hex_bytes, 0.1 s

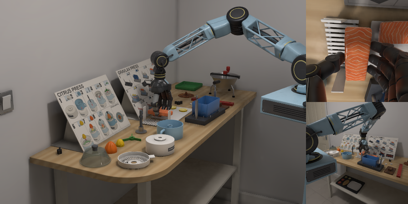R 37 742 2363, 1 100 2, 46 -2 89, 48, tips 0 -37 175, 30 34 178, 0 35 178, -30 35 178. Base. Camera 813, 0 28 96, 100 0 0

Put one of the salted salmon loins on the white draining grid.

7FB79B819800800800C86800800800800800800800800800800800800800800800
